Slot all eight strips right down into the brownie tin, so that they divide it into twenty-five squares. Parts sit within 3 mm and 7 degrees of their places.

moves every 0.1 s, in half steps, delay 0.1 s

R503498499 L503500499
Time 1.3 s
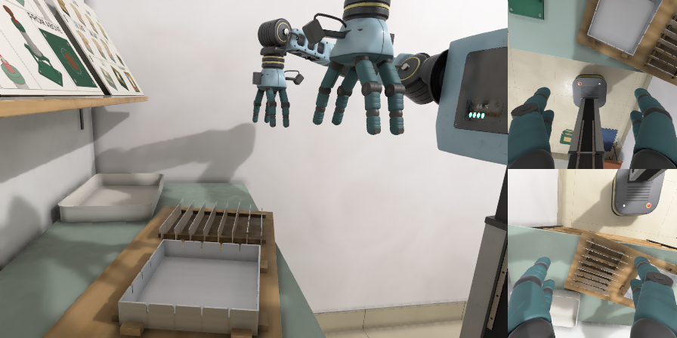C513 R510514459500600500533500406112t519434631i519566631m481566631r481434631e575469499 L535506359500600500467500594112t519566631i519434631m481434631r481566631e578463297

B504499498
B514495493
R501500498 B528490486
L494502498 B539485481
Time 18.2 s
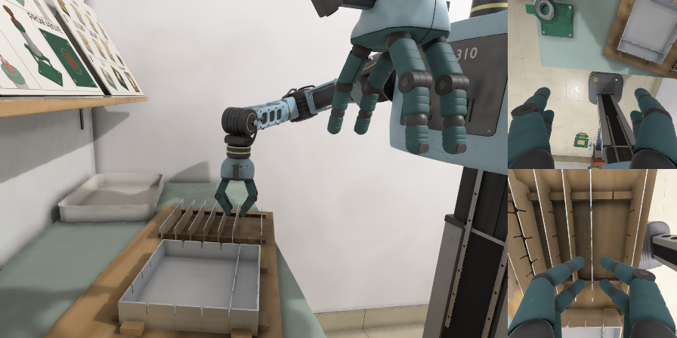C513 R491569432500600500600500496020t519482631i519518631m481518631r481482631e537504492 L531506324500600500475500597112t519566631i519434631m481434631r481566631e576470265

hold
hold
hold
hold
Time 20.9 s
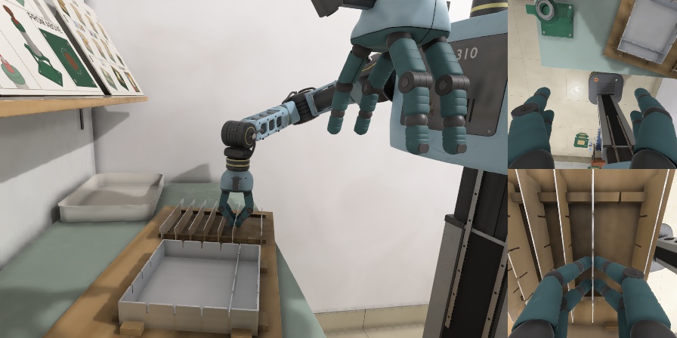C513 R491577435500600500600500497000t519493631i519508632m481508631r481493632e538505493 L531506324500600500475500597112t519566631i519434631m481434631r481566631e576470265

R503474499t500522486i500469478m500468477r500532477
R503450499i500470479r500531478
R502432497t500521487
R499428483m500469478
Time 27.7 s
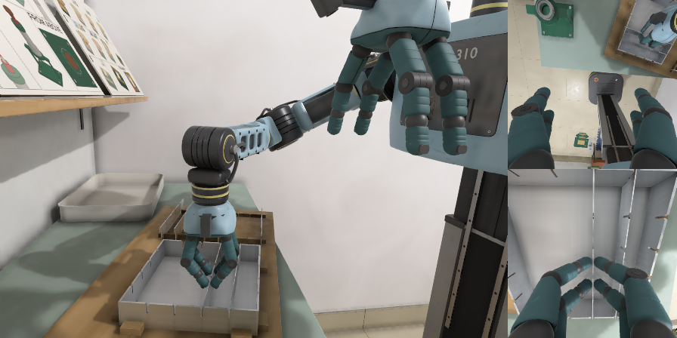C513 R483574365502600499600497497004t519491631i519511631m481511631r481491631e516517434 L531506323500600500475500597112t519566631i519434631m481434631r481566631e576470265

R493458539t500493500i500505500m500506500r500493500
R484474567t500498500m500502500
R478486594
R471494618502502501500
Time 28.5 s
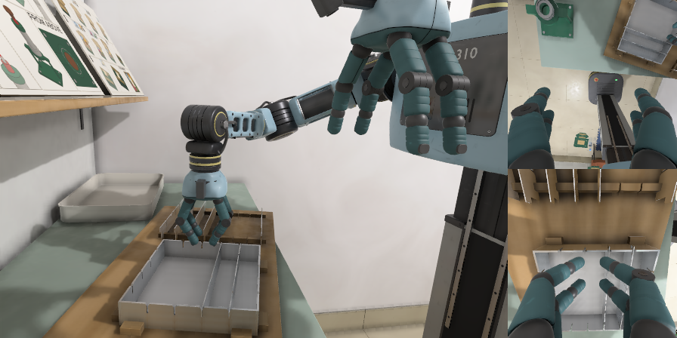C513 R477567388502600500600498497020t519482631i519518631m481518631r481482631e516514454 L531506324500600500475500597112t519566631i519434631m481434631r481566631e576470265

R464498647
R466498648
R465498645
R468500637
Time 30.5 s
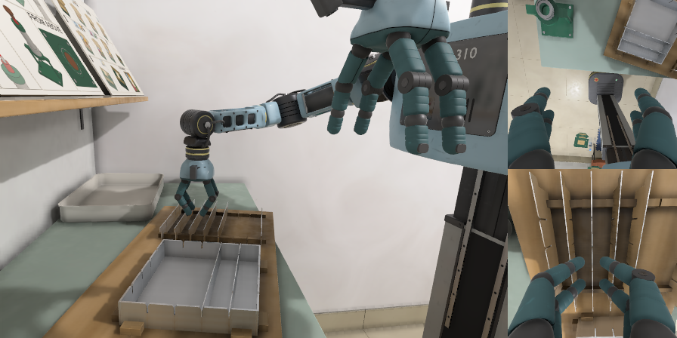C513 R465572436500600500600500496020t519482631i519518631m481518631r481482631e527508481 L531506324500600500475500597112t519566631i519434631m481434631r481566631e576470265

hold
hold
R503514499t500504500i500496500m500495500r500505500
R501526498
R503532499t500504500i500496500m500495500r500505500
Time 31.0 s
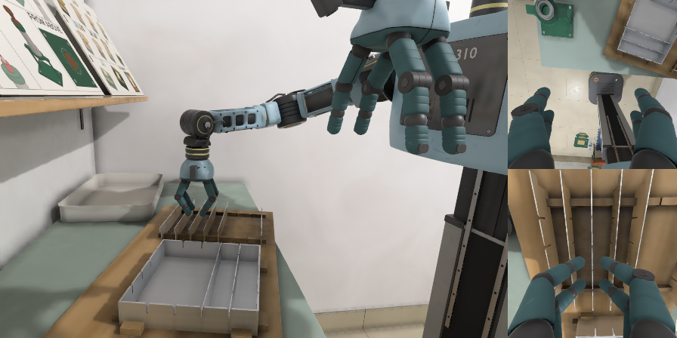C513 R465572436500600500600500496018t519483631i519517631m481517631r481483631e527508481 L531506324500600500475500597112t519566631i519434631m481434631r481566631e576470265

R501528498t500505500i500496500m500495500r500505500
R503518499i500496500m500495500r500505500
Rt500505500i500496500m500495500r500505500
Rt500505500i500496500m500495500r500505500
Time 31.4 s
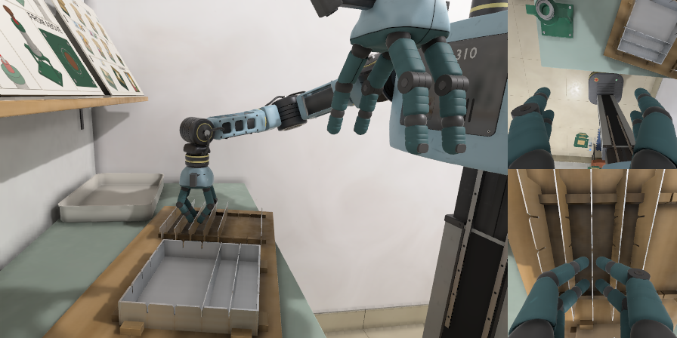C513 R465576436501600500600499496008t519488631i519513631m481512631r481488631e527510480 L531506324500600500475500597112t519566631i519434631m481434631r481566631e576470265

Rt500505500i500496500m500495500r500505500
Rt500504500i500496500m500496500r500504500
Rt500499500i500496500m500500499r500500499
Rt500505498i500494497m500491496r500508496
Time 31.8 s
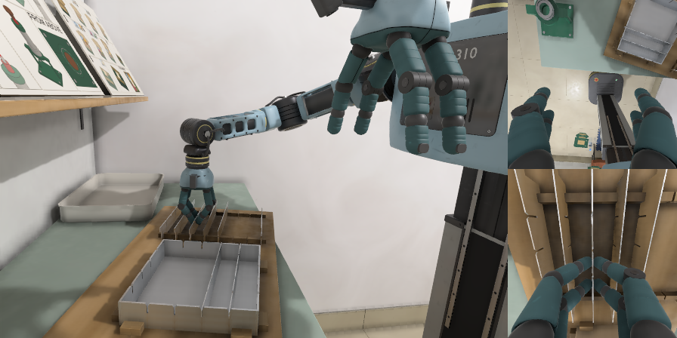C513 R465577436500600500600500496000t519493631i519508631m481508632r481493632e527510480 L531506324500600500475500597112t519566631i519434631m481434631r481566631e576470265

R502498501t500513493i500482490m500478488r500521489
R503488499t500521488i500472481m500469480r500531480
R503472499t500522486i500470479m500467477r500532477
R501450498t500521487
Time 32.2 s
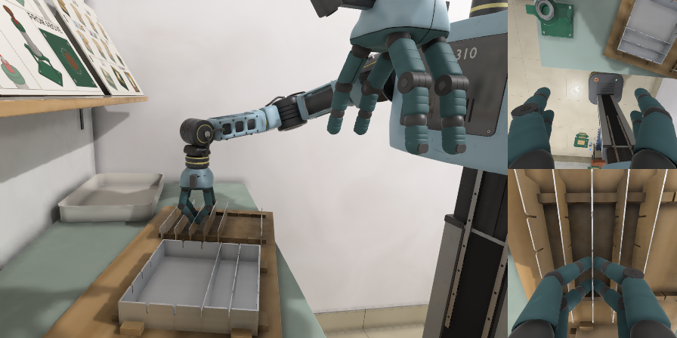C513 R465577436500600500600500496000t519495630i519506630m481506631r481495631e527510480 L531506324500600500475500597112t519566631i519434631m481434631r481566631e576470265

R502432497r500531478
R504428483t500520488
R507436464502500501500
R510456435
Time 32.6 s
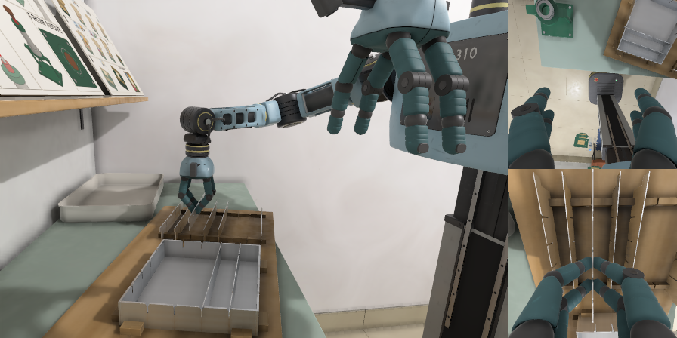C513 R465569435500600500600500496000t519495630i519506630m481506631r481495631e527507481 L531506324500600500475500597112t519566631i519434631m481434631r481566631e576470265

R514474408
R515488385503500499500
R516494369
R520498359504498501500
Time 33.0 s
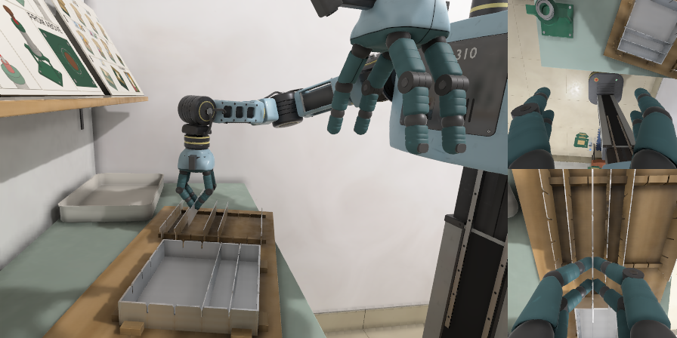C513 R466563426500600501600500496000t519495630i519506630m481506631r481495631e523508476 L531506324500600500475500597112t519566631i519434631m481434631r481566631e576470265

R519498356504500501500
R520498355504500501500
R520496355504500501500
R520496355
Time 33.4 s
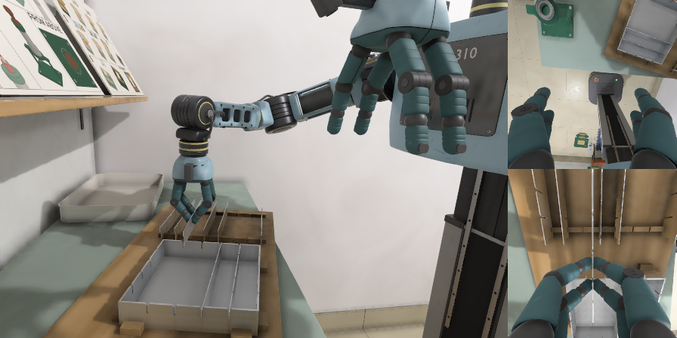C513 R469563402500600504600500496000t519495630i519506630m481506631r481495631e516510460 L531506324500600500475500597112t519566631i519434631m481434631r481566631e576470265

R521498358504500501500
R520498366
R518498380
R515498402502500501500
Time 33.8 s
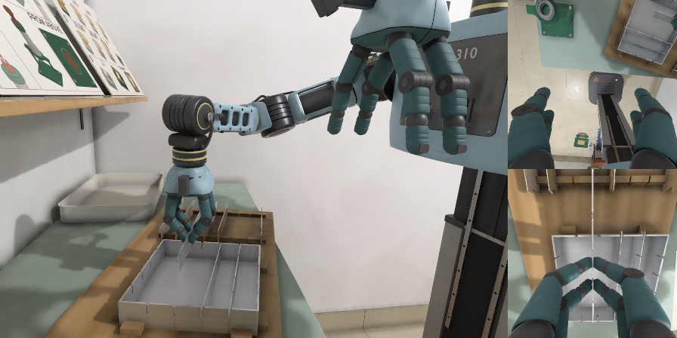C513 R472563380501600506600500496000t519495630i519506630m481506631r481495631e513510441 L531506324500600500475500597112t519566631i519434631m481434631r481566631e576470265

R513502427
R508504455
R504508479
hold
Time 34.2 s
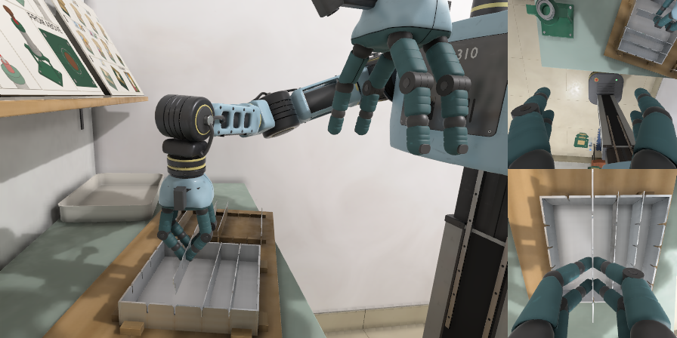C513 R473563367501600507600500496000t519495630i519506630m481506631r481495631e513509428 L531506323500600500475500597112t519566631i519434631m481434631r481566631e576470265

hold
hold
hold
hold
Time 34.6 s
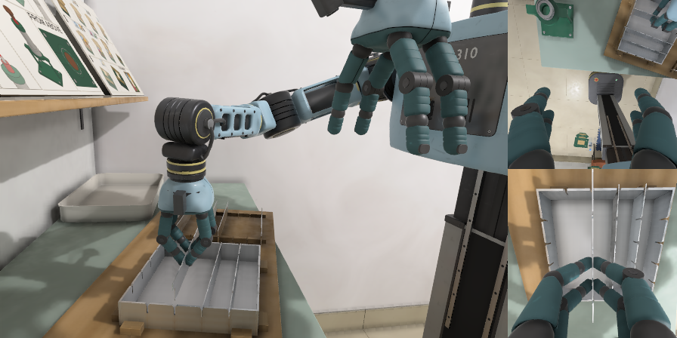C513 R473564365500600507600500496000t519495630i519506630m481506631r481495631e513509427 L531506323500600500475500597112t519566631i519434631m481434631r481566631e576470265

hold
hold
R502498504
hold
hold
R502500504
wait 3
R503504502498498496500
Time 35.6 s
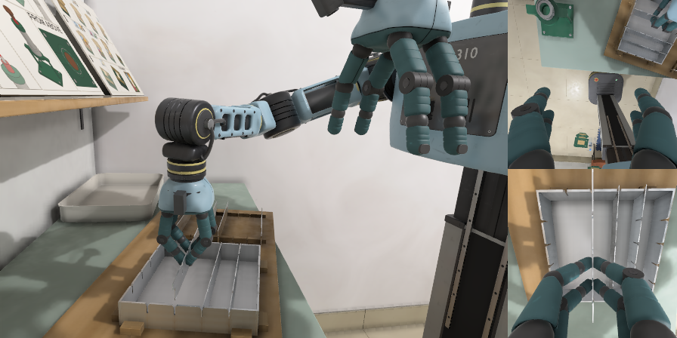C513 R473564365500600507600500496000t519495630i519506630m481506631r481495631e513509427 L531506323500600500475500597112t519566631i519434631m481434631r481566631e576470265

R503510502497498493500
R502514501
R501514503
R501514503
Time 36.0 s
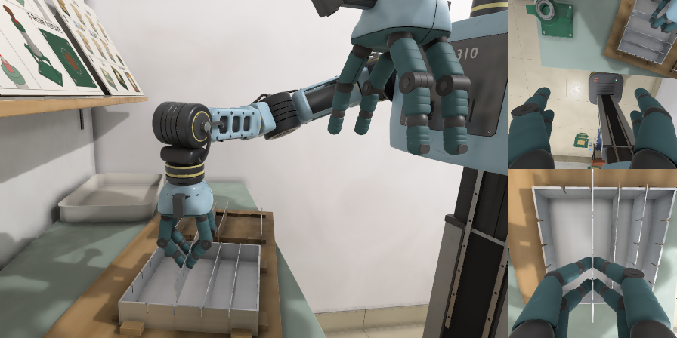C513 R474566365503600506600497497000t519495630i519506630m481506631r481495631e513509427 L531506323500600500475500597112t519566631i519434631m481434631r481566631e576470265

R502514504
R502514504
R503514502
R502514501
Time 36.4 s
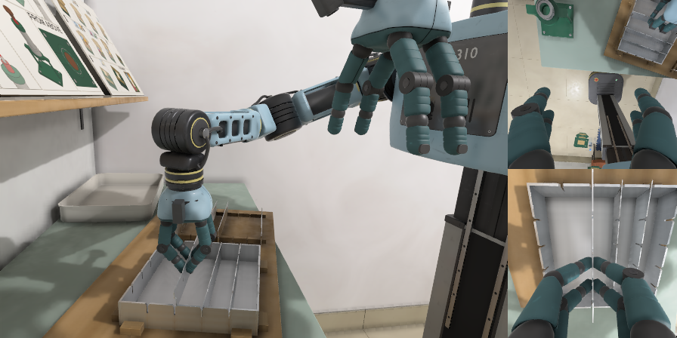C513 R474568366503600506600497497000t519495630i519506630m481506631r481495631e514510427 L531506323500600500475500597112t519566631i519434631m481434631r481566631e576470265

R503514499
R501512498
R502510497
R501508498
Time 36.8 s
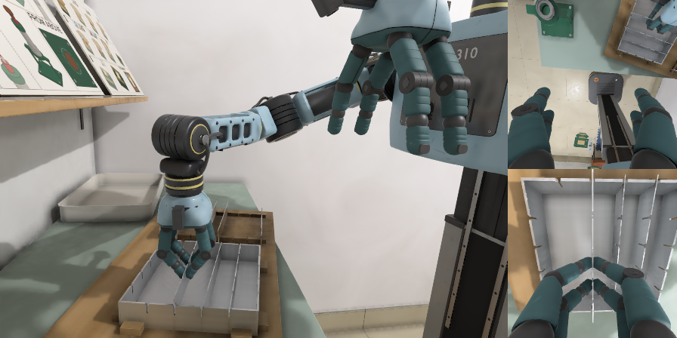C513 R473571365503600506600497497000t519495630i519506630m481506631r481495631e514511426 L531506323500600500475500597112t519566631i519434631m481434631r481566631e576470265

R503508499497500501500
R503508502492500502500
R501510506490500501500t500519489i500470479
R501510506490500501500
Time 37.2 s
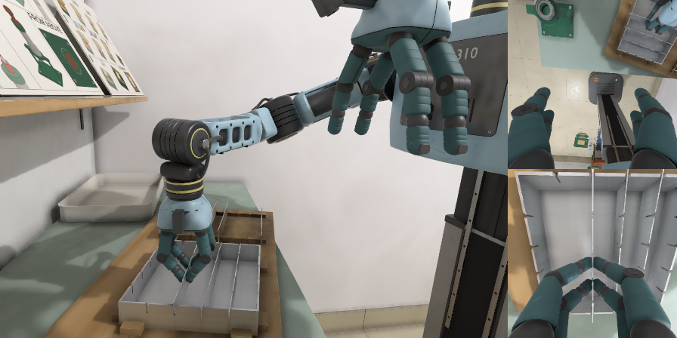C513 R474572365503600504600497497000t519495630i519506630m481506631r481495631e515511426 L531506323500600500475500597112t519566631i519434631m481434631r481566631e576470265

R501512506493500500500
R503512507493500500500
R504514505
R501514506
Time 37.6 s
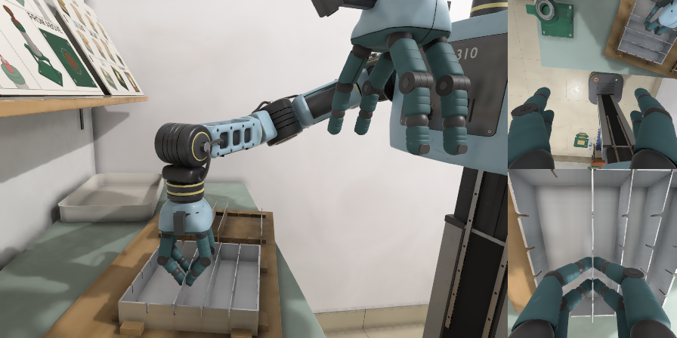C513 R474574365503600500600497497000t519495630i519506630m481506631r481495631e515513429 L531506323500600500475500597112t519566631i519434631m481434631r481566631e576470265

R502514504
R502512501
R503508502
hold
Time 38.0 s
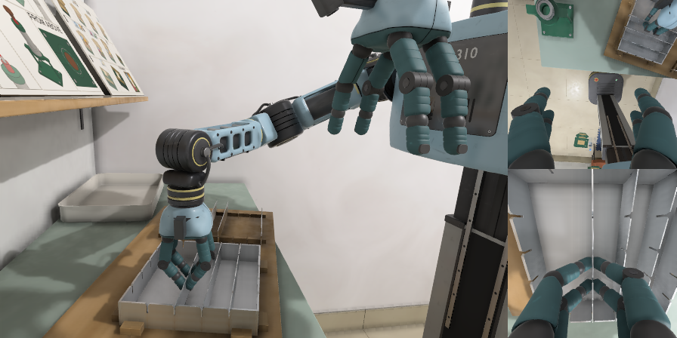C513 R474576365503600499600497497000t519495630i519506630m481506631r481495631e515514429 L531506323500600500475500597112t519566631i519434631m481434631r481566631e576470265

hold
R501500503t500515492i500477485m500474483r500525484
R501498503t500505498i500491496m500491496r500509496
R501492503t500499500i500501500m500501500r500499500
R503482502t500497500i500503500m500503500r500497500
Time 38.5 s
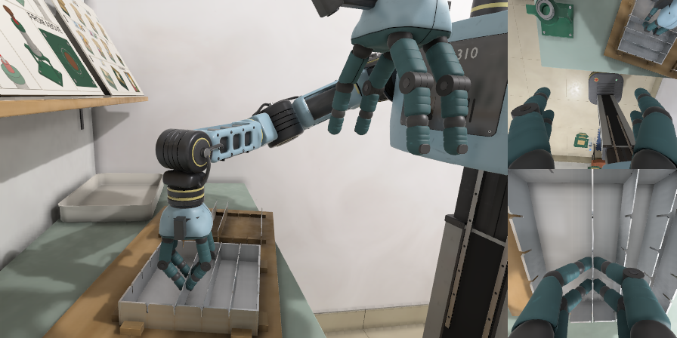C513 R473576366503600499600497497000t519494630i519507630m481507631r481494631e515514429 L531506323500600500475500597112t519566631i519434631m481434631r481566631e576470265

R503464502t500495500i500505500m500505500r500495500
R501450506t500489500i500511500m500511499r500488499
R495448518i500509501r500490500
R489458538m500506500
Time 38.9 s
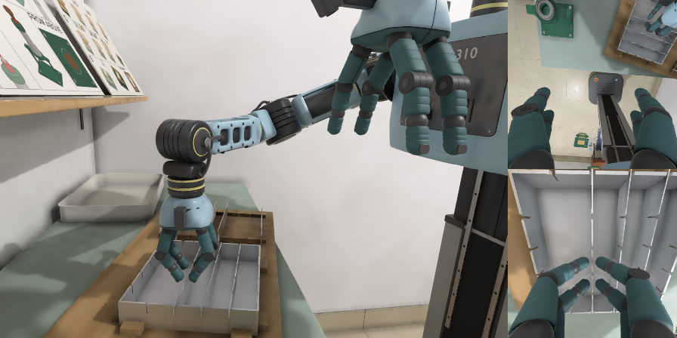C513 R473571366503600499600497497012t519486631i519514631m481514631r481486631e514513430 L531506323500600500475500597112t519566631i519434631m481434631r481566631e576470265

R479474568i500502500r500498500
R469486593502500501500
R460494617
R454498633
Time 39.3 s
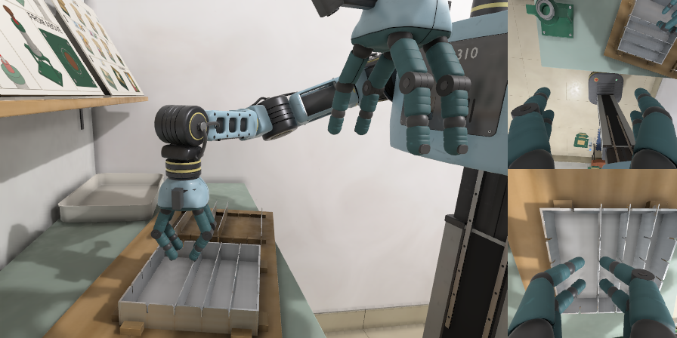C513 R470567376503600499600497497020t519482631i519518631m481518631r481482631e513511437 L531506323500600500475500597112t519566631i519434631m481434631r481566631e576470265

R452498644501502503500e509500590
R451498648
R451500648
R451500648502500501500
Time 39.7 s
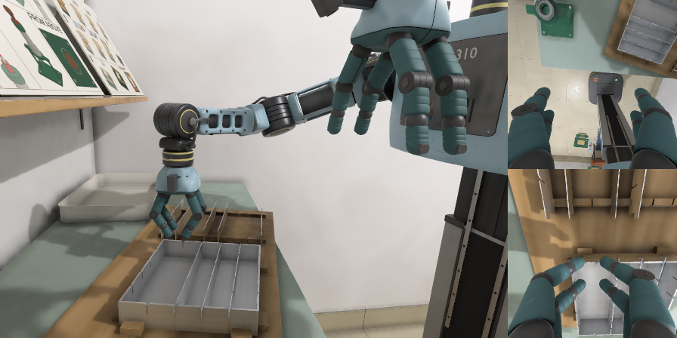C513 R462567397501600499600499496020t519482631i519518631m481518631r481482631e514511452 L531506324500600500475500597112t519566631i519434631m481434631r481566631e576470265

R450500647502500501500
R450498647
R454498637502500504500
R459500622
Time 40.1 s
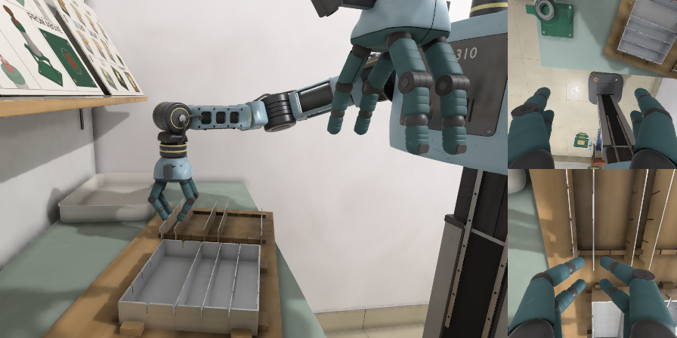C513 R455567417501600499600499496020t519482631i519518631m481518631r481482631e516509463 L531506324500600500475500597112t519566631i519434631m481434631r481566631e576470265

R468510599
R476522575
R486526546
R495522526
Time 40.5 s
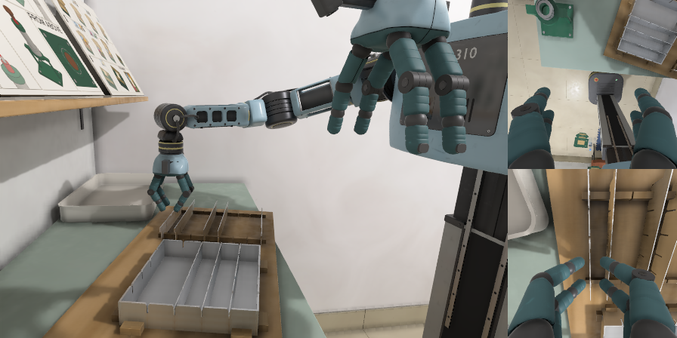C513 R449569435500600500600500496020t519482631i519518631m481518631r481482631e518507468 L531506324500600500475500597112t519566631i519434631m481434631r481566631e576470265

R499514509
hold
hold
hold
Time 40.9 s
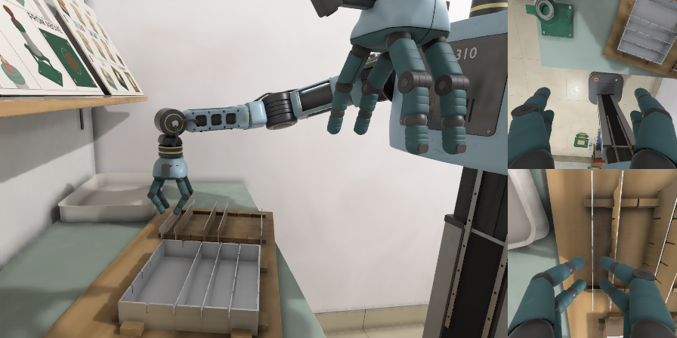C513 R448572437500600500600500496020t519482631i519518631m481518631r481482631e518508468 L531506324500600500475500597112t519566631i519434631m481434631r481566631e576470265

R503498499
hold
R503500499t500504500i500496500m500495500r500504500
R503512499
R503526499i500496500m500495500r500504500
R503530499t500504500i500496500m500495500r500504500
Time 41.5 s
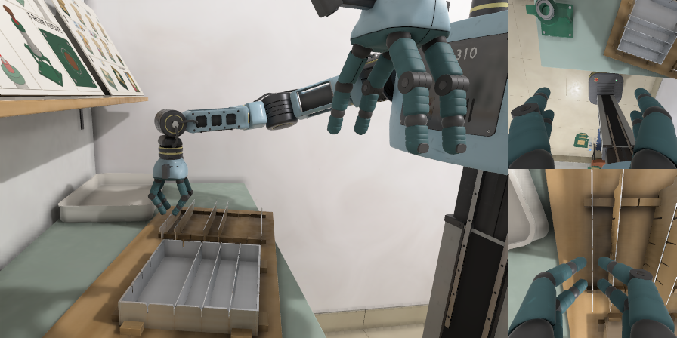C513 R448573437500600500600500496013t519485631i519515631m481514631r481485631e518508468 L531506324500600500475500597112t519566631i519434631m481434631r481566631e576470265

R503528499i500496500m500495500r500504500
R503518499t500504500i500496500m500495500r500504500
Rt500504500i500496500m500495500r500504500
Rt500504500i500496500m500495500r500504500
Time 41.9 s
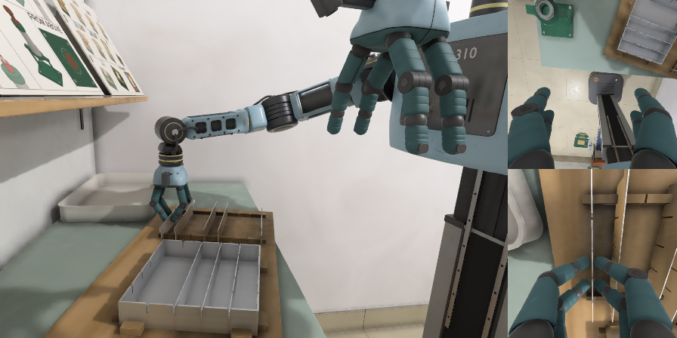C513 R448577437500600500600500496005t519489631i519511631m481509631r481490631e518510466 L531506324500600500475500597112t519566631i519434631m481434631r481566631e576470265

Rt500504500i500495500m500496500r500504500
Rt500504500i500495500m500499499r500505500
Rt500503498i500494497m500491496r500507497
Rt500511493i500482489m500478487r500519489
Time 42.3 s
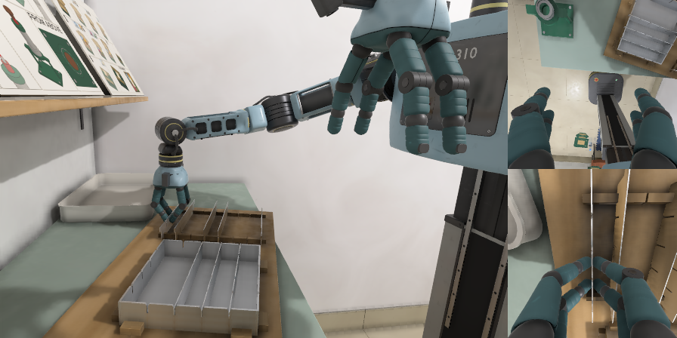C513 R448577437500600500600500496000t519493631i519507632m481507632r481493631e518510466 L531506324500600500475500597112t519566631i519434631m481434631r481566631e576470265

R503498499t500518488i500471480m500468478r500529480
R503486499t500519488i500471479m500468477r500530478
R503472499t500518489i500472480r500530479
R502450501t500518490
